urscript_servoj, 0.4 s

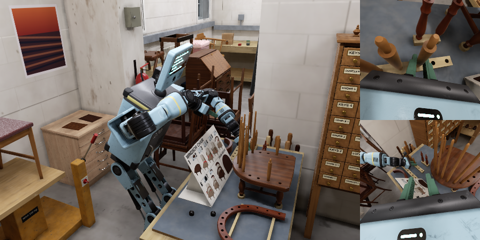R joints 150 45 -92 127 -91 46 41, 446 -29 1187, 48 66 -58, 81 -59 0, 30. L joints 102 63 -102 103 -145 26 55, 605 302 827, 71 -27 -65, -36 -93 1, 17. Torso joints 407. Base. Camera 890 -1379 1755, -40 83 -39, 91 42 -2
servoj([2.6094, 0.7848, -1.6124, 2.2178, -1.5955, 0.8094, 0.7237]) # right
rq_move(185) # right
servoj([1.7749, 1.0926, -1.7781, 1.8033, -2.5368, 0.4606, 0.9554]) # left
rq_move(216) # left
set_torso([0.407])
set_base([0.000, 0.000, 0.0000])

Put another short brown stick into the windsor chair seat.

servoj([2.6095, 0.7855, -1.6122, 2.2187, -1.5956, 0.8095, 0.7242]) # right
servoj([1.8335, 1.1199, -1.7811, 1.8502, -2.4573, 0.4980, 0.9015]) # left
rq_move(254) # left
set_base([0.000, 0.000, 0.0001])
